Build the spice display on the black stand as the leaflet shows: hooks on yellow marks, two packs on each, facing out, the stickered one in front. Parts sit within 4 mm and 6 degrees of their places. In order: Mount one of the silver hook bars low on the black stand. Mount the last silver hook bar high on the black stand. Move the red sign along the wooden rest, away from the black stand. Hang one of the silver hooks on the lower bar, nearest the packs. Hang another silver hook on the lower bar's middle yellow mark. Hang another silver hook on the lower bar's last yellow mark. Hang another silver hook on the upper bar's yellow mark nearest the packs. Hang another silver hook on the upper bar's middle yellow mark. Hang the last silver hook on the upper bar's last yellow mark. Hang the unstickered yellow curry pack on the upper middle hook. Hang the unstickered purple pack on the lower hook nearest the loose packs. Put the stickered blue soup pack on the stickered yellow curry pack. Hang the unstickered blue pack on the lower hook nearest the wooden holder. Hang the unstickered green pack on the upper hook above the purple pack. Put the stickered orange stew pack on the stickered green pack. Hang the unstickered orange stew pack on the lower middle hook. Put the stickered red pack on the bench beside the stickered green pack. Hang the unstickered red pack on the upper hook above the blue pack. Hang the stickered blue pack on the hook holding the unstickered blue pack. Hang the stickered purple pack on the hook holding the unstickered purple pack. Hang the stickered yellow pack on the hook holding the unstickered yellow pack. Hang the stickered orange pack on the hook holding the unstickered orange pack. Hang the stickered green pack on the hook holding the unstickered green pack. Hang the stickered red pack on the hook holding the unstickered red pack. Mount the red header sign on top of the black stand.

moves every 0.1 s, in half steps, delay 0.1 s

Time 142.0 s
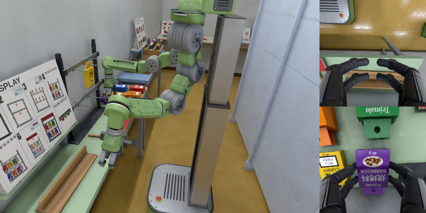C528 R417663585500600500483500401065t518460647i518542647m482541647r482460647e493594572 L457646403483599502487500401015t518515630i518485631m482485631r482516631e518603457

R504452499500500502500t500516497i500476496m500477496r500523496
R509430495501500508500t500515497i500478496m500478496r500522496
R519424489502502514500t500514498i500479497m500479497r500521497
R524442485505504524500i500480497m500480497r500520497
R526466480508504531500m500481497r500519497
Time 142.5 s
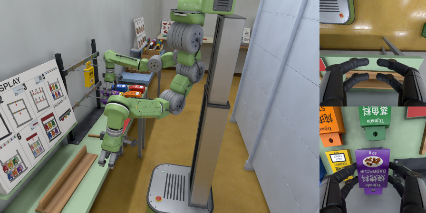C528 R419649584492600502482500402065t518460646i518541646m482541646r482460646e502594570 L457646403483599502487500401015t518515630i518485631m482485631r482516631e518603457

R525480478511504535500i500481497
R523484477509506537500
R523486477509506537500
R523486479509504537500
R525486478509504539500
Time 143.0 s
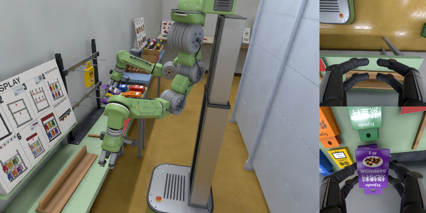C528 R424643578461591511477502403065t518460646i518541646m482541646r482460646e526603565 L457646403483599502487500401015t518515630i518485631m482485631r482516631e518603457

R525486477509506539500
R523486477511506539500
R523488479511504537500
R523488479509504537500
R523488479509504539500
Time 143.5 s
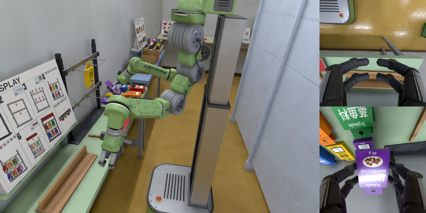C528 R429639573433571521472503404065t518460646i518541646m482541646r482460646e549606565 L457646403483599502487500401015t518515630i518485631m482485631r482516631e518603457

R523490477509504539500
R523490475509504539500
R522494471509502539500
R524500465509498539500
R520506455509494539500
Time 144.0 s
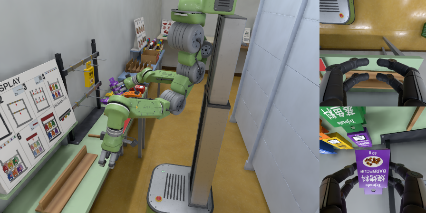C528 R434636566414542528469500405065t518460646i518541646m482541646r482460646e563607572 L457646403483599502487500401015t518515630i518485631m482485631r482516631e518603457

R519512447509490539500
R518520439509486537500
R515526429508482533500
R499526419506480529500
R481522420505482526500
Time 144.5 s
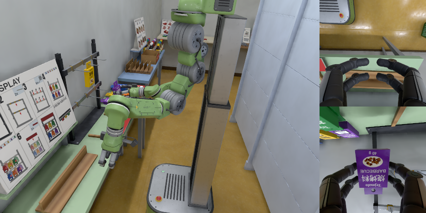C528 R438639549402510520480499402065t518460646i518541646m482541646r482460646e559612578 L457646403483599502487500401015t518515630i518485631m482485631r482516631e518603457

R470514439504488516500
R469506462
R482500482
R495498495500500500500
hold
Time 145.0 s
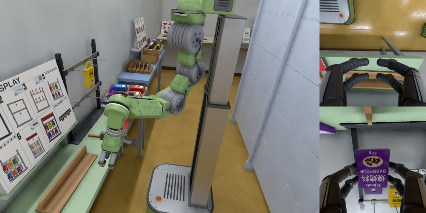C528 R432641537401500513487500401065t518460646i518541646m482541646r482460646e551615573 L457646403483599502487500401015t518515630i518485631m482485631r482516631e518603457

hold
hold
hold
R491502505
R479504509
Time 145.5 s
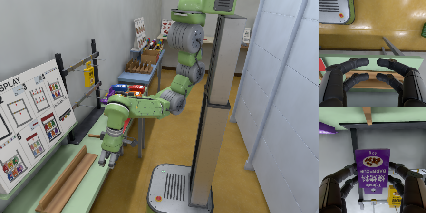C528 R431642537401500513487500401065t518460646i518541646m482541646r482460646e551615573 L457646403483599502487500401015t518515630i518485631m482485631r482516631e518603457

R469506508
R463506507
R459504507
R454500506
R458498506
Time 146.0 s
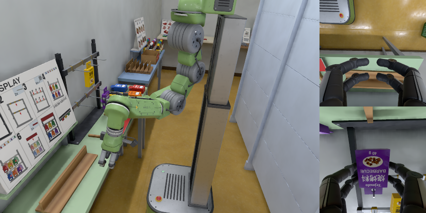C528 R420643539401500513487500401065t518460646i518541646m482541646r482460646e545616567 L457646403483599502487500401015t518515630i518485631m482485631r482516631e518603457

R465498507
R474500505
R486500502
R496502503
R500504502
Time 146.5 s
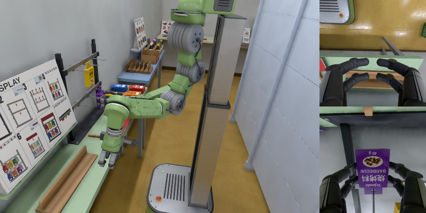C528 R414643540401500513487500401065t518460646i518541646m482541646r482460646e541616565 L457646403483599502487500401015t518515630i518485631m482485631r482516631e518603457

R502504502
hold
hold
hold
hold
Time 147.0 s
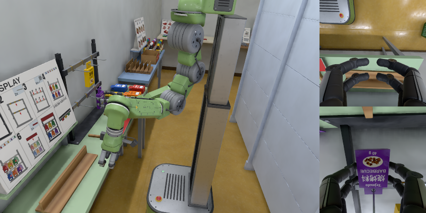C528 R414644540401500513487500401065t518460646i518541646m482541646r482460646e541617565 L457646403483599502487500401015t518515630i518485631m482485631r482516631e518603457

R504498501
hold
hold
R502498502
hold
hold
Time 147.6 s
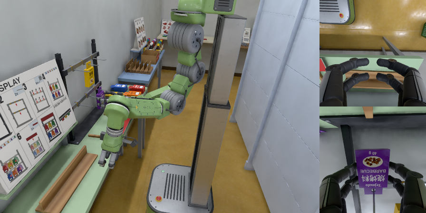C528 R414644540401500513487500401068t518459647i518543646m482543646r482459647e541616565 L457646403483599502487500401015t518515630i518485631m482485631r482516631e518603457

Rt500507499i500490499m500490499r500510499
Rt500501500i500499500m500499500r500501500
Rt500499500i500501500m500501500r500499500
Rt500499500i500501500m500501500r500499500
Rt500498500i500501500m500501500r500498500
Rt500498500i500502500m500502500r500498500
Rt500493500i500506500m500506500r500493500
Rt500494500r500494500
Rt500496500i500503500m500503500r500496500
hold
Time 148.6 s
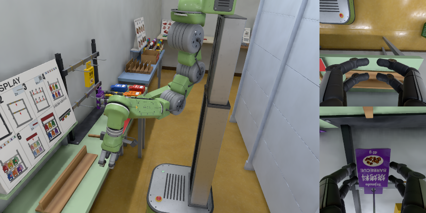C528 R414644540401500513487500401081t518452647i518549646m482549647r482452647e541616565 L457646403483599502487500401015t518515630i518485631m482485631r482516631e518603457

R516498500
R540498497
R567498501
R590498510500500500500
R592498526497502492500
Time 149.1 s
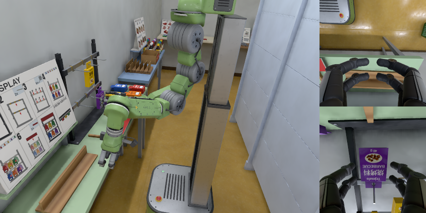C528 R424644540401501513487500401082t518451647i518549646m482549647r482452647e550615571 L457646403483599502487500401015t518515630i518485631m482485631r482516631e518603457

R574500545494506483500
R546502556490512473500
R520502560490514467500
R504502558489514465500
R499500557489514465500
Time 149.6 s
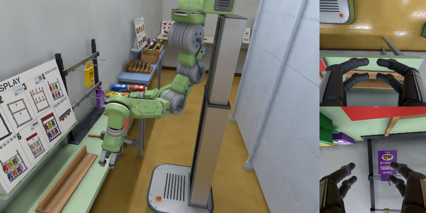C528 R438645555406527521477497403082t518451647i518549646m482549647r482452647e563610577 L457646403483599502487500401015t518515630i518485631m482485631r482516631e518603457

R501500556487514465500
R501502556487514465500
R500502559489514463500
R500502559489514463500
R500502559487514463500
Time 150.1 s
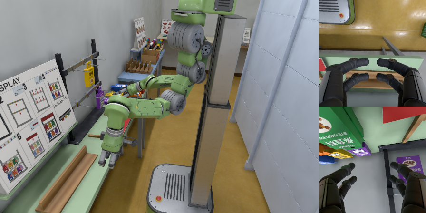C528 R438646569421555527465496406082t518451647i518549646m482549647r482452647e562607569 L457646403483599502487500401015t518515630i518485631m482485631r482516631e518603457

R498502559487514463500
R496502563489510463500
R495500571489508461500
R493498582489502461500t500501500i500498500m500499500r500501500
R488496590489496461500
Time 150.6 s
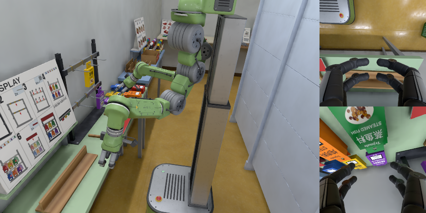C528 R438648588449582525457500410081t518452647i518549646m482549647r482452647e545606563 L457646403483599502487500401015t518515630i518485631m482485631r482516631e518603457

R485496597489492461500
R481492603491486463500m500499500
R482490605492482467500
R482490605490478467500
R481490603490476469500
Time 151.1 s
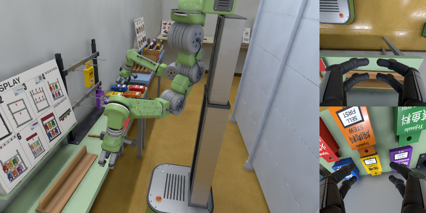C528 R434647612473595512468503405079t518452647i518547646m482548646r482452647e517600575 L457646403483599502487500401015t518515630i518485631m482485631r482516631e518603457

R480488606492476471500
R477496602492478471500
R472508594492478473500
R471520572495484480500
R475530540499492490500
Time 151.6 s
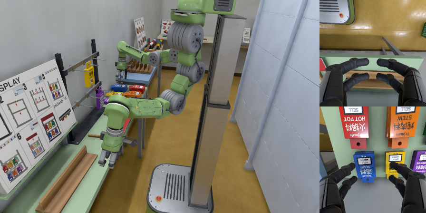C528 R428647638498600500491500400079t518452647i518547646m482548646r482452647e491584597 L457646403483599502487500401015t518515630i518485631m482485631r482516631e518603457

R485528512
R494514499
hold
hold
hold
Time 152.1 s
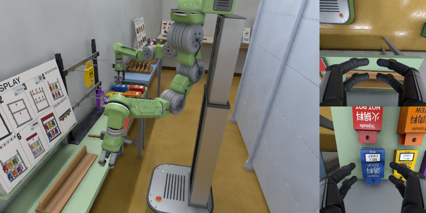C528 R425652641500600500493500400079t518452647i518547646m482548646r482452647e488583599 L457646403483599502487500401015t518515630i518485631m482485631r482516631e518603457

hold
hold
R500500498
R500500498
hold
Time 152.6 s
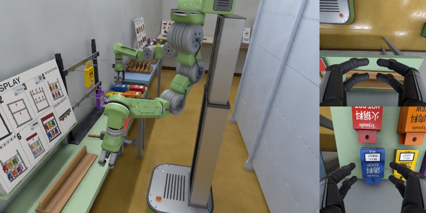C528 R424652641500600500492500400079t518452647i518547646m482548646r482452647e488583598 L457646403483599502487500401015t518515630i518485631m482485631r482516631e518603457

hold
R500514500
R500532500
R500540500
R502538500
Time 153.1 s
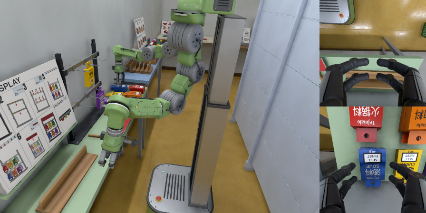C528 R424658641501600500492500400079t518452647i518547646m482548646r482452647e487583599 L457646403483599502487500401015t518515630i518485631m482485631r482516631e518603457

R502530500
R502522500
R502510500
hold
hold
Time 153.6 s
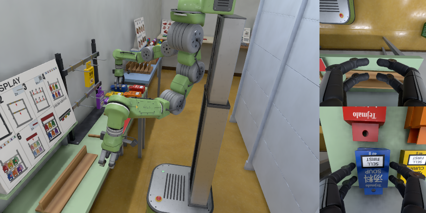C528 R424663642500600500492500400079t518452647i518547646m482548646r482452647e486584600 L457646403483599502487500401015t518515630i518485631m482485631r482516631e518603457

Rt500502500i500497500m500497500r500503500
R502498498t500508500i500495500m500495500r500505500
Rt500509500i500495500m500495500r500505500
Rt500503500i500495500m500495500r500505500
Rt500499500i500499500m500495500r500505500
Rt500501500m500499500r500501500
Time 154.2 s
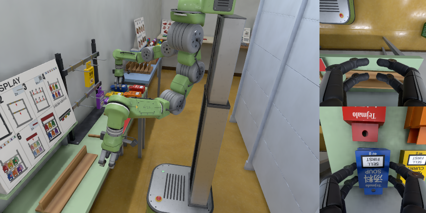C528 R424663641500600500492500400068t518459646i518543646m482542646r482459646e486584599 L457646403483599502487500401015t518515630i518485631m482485631r482516631e518603457

Rt500508499i500490499m500491499r500510499
Rt500515498i500480497m500481497r500520497
R502494500t500518497i500474495m500474495r500526495
R502476500i500475496
R503454496500500502500
R503440477t500515498i500477497m500477497r500523496
R504442453i500478497m500479497r500521497e516510470
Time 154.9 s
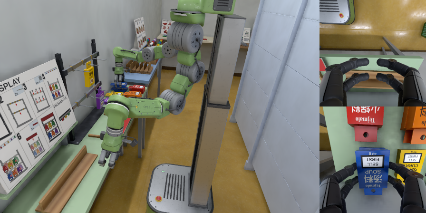C528 R424656640499600500492500400065t518460646i518541646m482541646r482460646e489584597 L457646404483599502487500401015t518515630i518485631m482485631r482516631e518603457

R498462426t500514498i500479497e513518458
R491486404500502498500
R488504397i500480497m500480497r500520497
R487516403498502498500
R494538436
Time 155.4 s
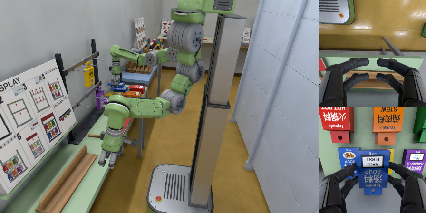C528 R422652617500600501491501400065t518460646i518541646m482541646r482460646e492589585 L457646403483599502487500401015t518515630i518485631m482485631r482516631e518603457

R498554472
R501552494
R502536500
R502518502500500502500
hold
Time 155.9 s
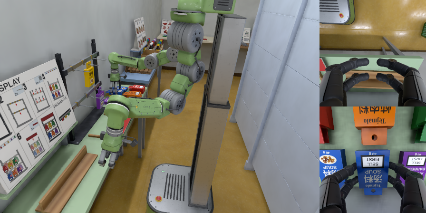C528 R421663613500600500491500400065t518460646i518541646m482541646r482460646e492592584 L457646403483599502487500401015t518515630i518485631m482485631r482516631e518603457

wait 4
R502498500
hold
hold
Rt500507499i500490499m500490499r500510499
Rt500501500i500499500m500499500r500501500
Rt500499500i500501500m500501500r500499500
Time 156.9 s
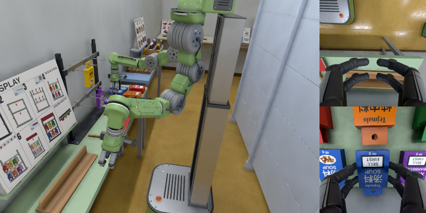C528 R421663613500600500491500400069t518458646i518543646m482543646r482458646e492592583 L457646403483599502487500401015t518515630i518485631m482485631r482516631e518603457

Rt500499500i500501500m500501500r500499500
Rt500498500i500501500m500501500r500498500
Rt500498500i500502500m500502500r500498500
Rt500494500i500505500m500505500r500495500
Rt500496500i500504500
Ri500502500m500502500r500497500
hold
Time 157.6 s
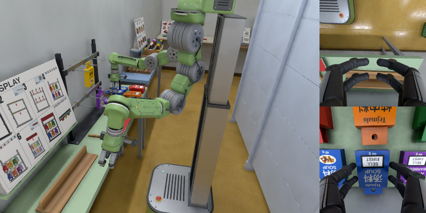C528 R421663613500600500491500400079t518453646i518548646m482548646r482453646e492592583 L457646403483599502487500401015t518515630i518485631m482485631r482516631e518603457

R502486500
R502466500
R503448510
R507436525
R509446549
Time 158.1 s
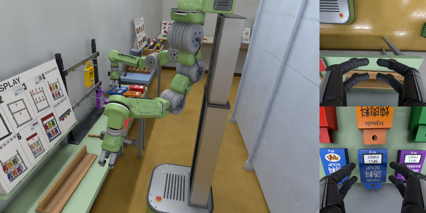C528 R422655614499600500491500400079t518453646i518548646m482548646r482453646e493590584 L457646403483599502487500401015t518515630i518485631m482485631r482516631e518603457

R510476575
R512500591500498498500
R512504593
R512504579
R510502557
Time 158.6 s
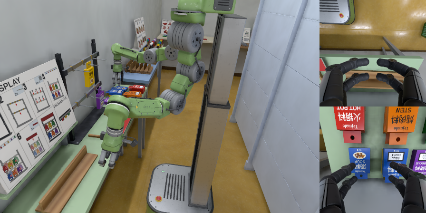C528 R424651635500600499492500400079t518453646i518548646m482547646r482453646e489584596 L457646403483599502487500401015t518515630i518485631m482485631r482516631e518603457

R506500533
hold
R502498502
hold
hold
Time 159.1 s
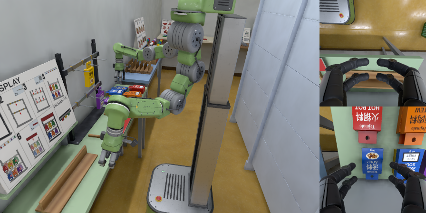C528 R425651642500600500492500400079t518453646i518548646m482547646r482453646e489583598 L457646403483599502487500401015t518515630i518485631m482485631r482516631e518603457

R500516500
R500534500500502502500
R498548500500506500500
R496552503500506500500
R498548502500504502500
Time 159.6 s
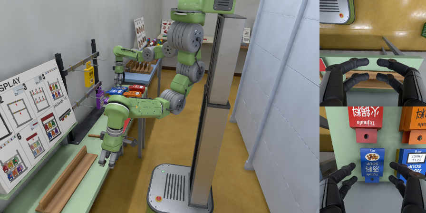C528 R424660642500600500489500401079t518453646i518548646m482547646r482453646e486583600 L457646403483599502487500401015t518515630i518485631m482485631r482516631e518603457

R502540500
R502530500502502502500
R502522498
R502510498
hold
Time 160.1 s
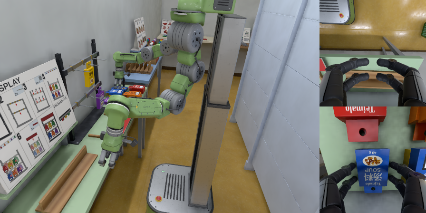C528 R424669642500600500487500401079t518453646i518548646m482547646r482453646e485584600 L457646403483599502487500401015t518515630i518485631m482485631r482516631e518603457

hold
R502498500t500504500i500497500m500497500r500503500
Rt500506500i500494500m500494500r500505500
Rr500505500
Rt500505500i500495500m500494500r500505500
Rt500499500i500499500m500499500r500505500
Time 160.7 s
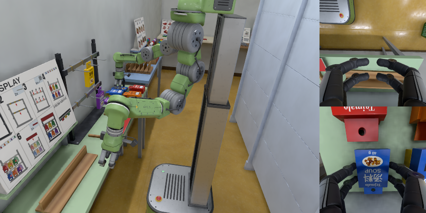C528 R424669642500600500487500401070t518458647i518543646m482543646r482457646e486584600 L457646403483599502487500401015t518515630i518485631m482485631r482516631e518603457

Rt500502500i500496500m500496500r500504500
Rt500509499i500486499m500486499r500513499
Rt500516498i500477497m500477497r500522497
R502494500t500518497i500474495m500474495r500525495
R502476500
R502454500i500476496m500476496
R506428497t500516498i500477496m500477496r500523496
R511412489500502502500t500515498i500478496m500478496
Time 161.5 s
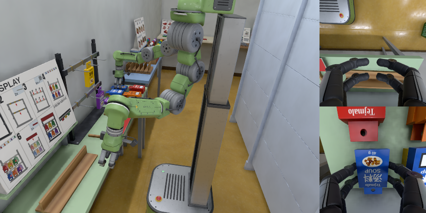C528 R424663642499600501487500401065t518459646i518540646m482540646r482459646e488585599 L457646403483599502487500401015t518515630i518485631m482485631r482516631e518603457

R517422459505510509500
R525444426508516517500i500479497m500479497r500521497e570552432
R530468405511520521500t500514498e584564418
R527482400511524525500i500480497
R527490398511526525500
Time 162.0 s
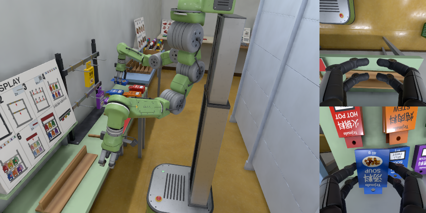C528 R429647626486599509475505403065t518459646i518541646m482540646r482459646e507597581 L457646403483599502487500401015t518515630i518485631m482485631r482516631e518602457

R527492398511524525500
R527492398512524527500
R527494398512524527500
R527494398512524527500
R525494398512524527500
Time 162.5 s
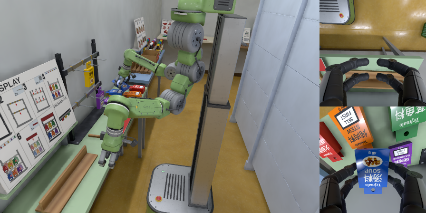C528 R435644600467591526452507413065t518459646i518541646m482540646r482459646e531604565 L457646403483599502487500401015t518515630i518485631m482485631r482516631e518602457

R525494398512522527500
R525494396512520527500
R522494394512516529500
R518496395512512531500
R512498395512504531500
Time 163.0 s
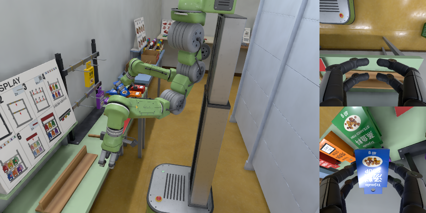C528 R440642572452576544435503424065t518459646i518541646m482540646r482459646e545605566 L457646403483599502487500401015t518515630i518485631m482485631r482516631e518602457

R508500396512498529500
R502500397512492529500
R499502397512484529500
R495504402514480528500
R494504408514476526500
